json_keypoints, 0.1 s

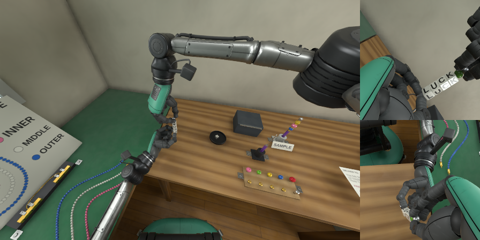R 450 25 978, 22 -40 -89, -54 71 -46, 4, tips 15 36 124, 24 52 125, 6 58 125, -10 42 56, -22 42 51. L 452 12 892, 25 -95 19, -97 -26 1, 0, tips 19 -37 106, 19 -55 108, 7 -45 63, -10 -43 56, -22 -42 51. Base. Head 0 38. Camera 147 0 1281, 69 0 -72, 0 -100 0
{"right": {"points": [423.5, 73.2, 1084.3, 456.8, 16.4, 983.2, 443.6, 33.7, 972.1], "thumb": [14.7, 35.9, 123.7], "index": [23.9, 52.4, 124.8], "middle": [6.4, 58.3, 125.3], "ring": [-10.3, 42.2, 56.5], "little": [-21.8, 41.8, 51.4]}, "left": {"points": [421.0, 125.8, 868.5, 441.9, 9.4, 891.6, 461.2, 14.6, 891.5], "thumb": [18.7, -36.6, 105.9], "index": [18.7, -55.5, 108.0], "middle": [6.9, -45.2, 63.1], "ring": [-10.3, -43.1, 55.9], "little": [-22.0, -41.6, 50.9]}, "base": [0.0, 0.0, 0.000], "head": [0.001, 0.663]}

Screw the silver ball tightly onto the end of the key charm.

{"right": {"points": [446.2, 82.4, 1083.2, 453.1, 17.2, 982.1, 449.8, 34.6, 972.7], "thumb": [16.8, 45.8, 120.9], "index": [22.9, 49.6, 123.8], "middle": [6.0, 51.2, 122.2], "ring": [-10.5, 42.3, 56.4], "little": [-21.3, 41.4, 52.0]}, "left": {"points": [420.9, 126.0, 868.9, 441.9, 9.7, 891.9, 461.2, 14.9, 891.8], "thumb": [19.4, -40.7, 104.1], "index": [19.6, -50.9, 105.2], "middle": [6.9, -45.2, 63.9], "ring": [-10.7, -43.5, 56.3], "little": [-21.6, -41.6, 50.9]}}
